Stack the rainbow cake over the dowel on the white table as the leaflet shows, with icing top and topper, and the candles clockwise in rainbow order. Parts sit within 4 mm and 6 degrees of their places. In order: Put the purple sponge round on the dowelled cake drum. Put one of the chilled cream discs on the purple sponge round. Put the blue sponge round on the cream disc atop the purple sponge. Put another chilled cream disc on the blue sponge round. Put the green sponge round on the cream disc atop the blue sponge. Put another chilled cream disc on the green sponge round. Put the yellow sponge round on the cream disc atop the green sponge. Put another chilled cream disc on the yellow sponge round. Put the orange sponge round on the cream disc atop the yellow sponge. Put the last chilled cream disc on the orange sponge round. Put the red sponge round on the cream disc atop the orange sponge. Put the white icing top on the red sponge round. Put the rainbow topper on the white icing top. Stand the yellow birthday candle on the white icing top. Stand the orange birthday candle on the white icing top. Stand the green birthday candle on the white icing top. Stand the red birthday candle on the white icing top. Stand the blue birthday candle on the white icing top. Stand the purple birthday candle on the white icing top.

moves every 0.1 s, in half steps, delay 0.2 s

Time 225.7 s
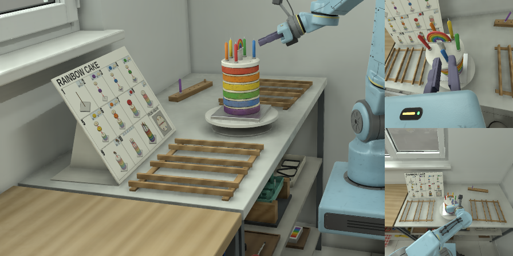C518 R549576678408538512513500599015e622525602

R495514566495484492500
R479522588494484494500
R464526598493488495500
R452532604493492495500
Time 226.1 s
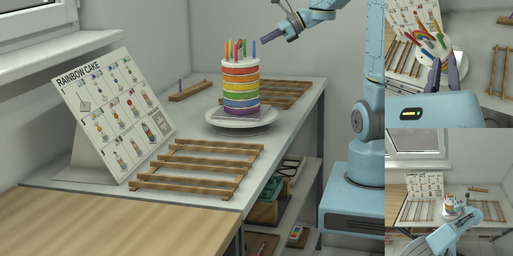C518 R548579693410544499501504600015e619522623

R442534600495492496500
R435536598496494499500
R433536597496498499500
R434538595
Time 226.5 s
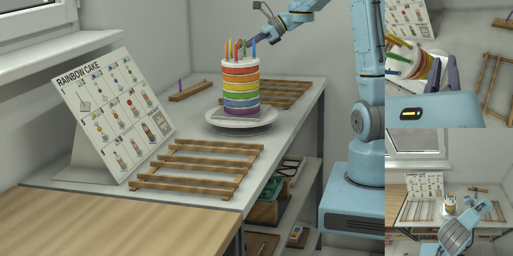C518 R536587715412546491495509599015e611527653

R434540595e464552604
R434544595
R435546596503504499500
R435552596504504499500
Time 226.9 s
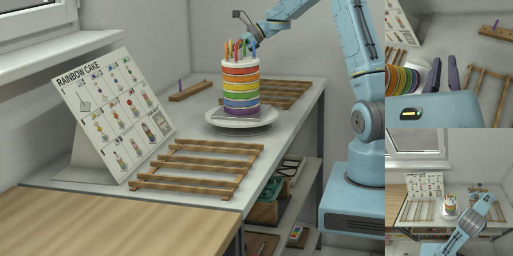C518 R522596736412547490494510599015e603538676

R434556595506504500500
R437560592506506500500
R437560586509508499500
R444554571509508499500
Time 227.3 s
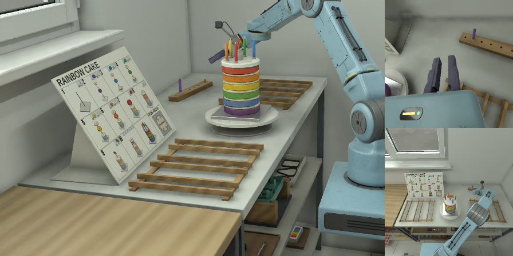C518 R506611759413549495497506600015e591556694

R452546557507506498500
R463534538506504500500
R471522521504504499500
R483510511
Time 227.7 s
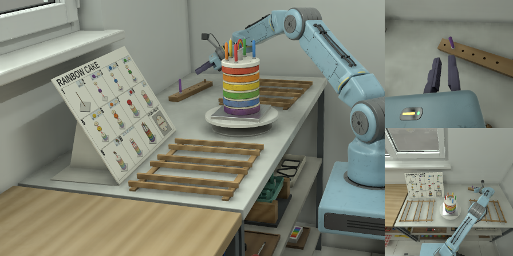C518 R497620770413550500500501600015e582571702

R494502504502502501500
R500498500
hold
R496500499
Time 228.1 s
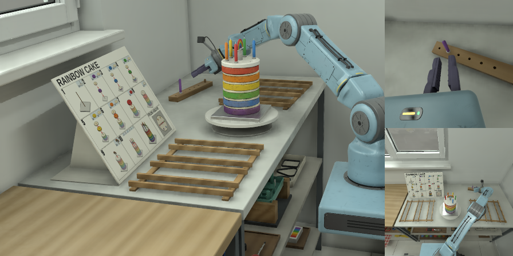C518 R495621771414550502502500600015e580573703

R481510499
R467520498
R458526500
R460522500
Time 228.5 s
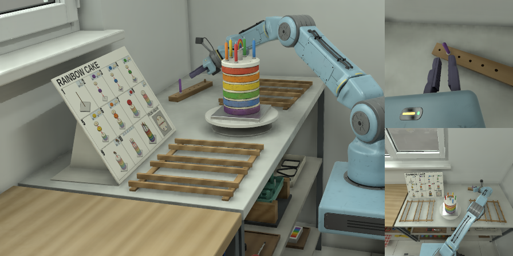C518 R491623771414550501501500600015e577576703

R466520500
R473516499
R480512497
R488508498
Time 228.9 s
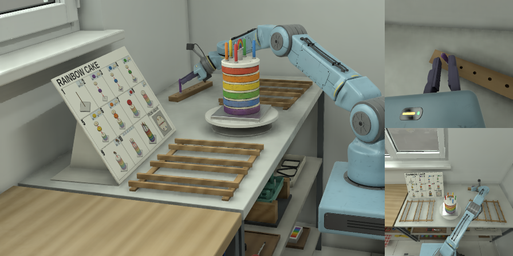C518 R483628770414550501501500600015e572583704

R494502498
hold
R500500500500500500493
R500500500
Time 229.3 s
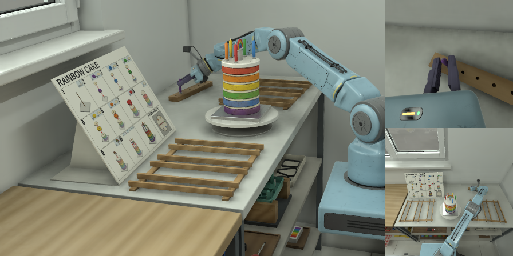C518 R482629770414550501501500600015e570584704

hold
hold
R500500500500500500497
hold
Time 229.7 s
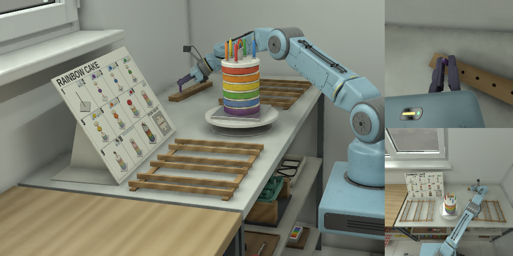C518 R482629770414550501501500600008e570584704

hold
hold
R500494500
R500486500
R500476500
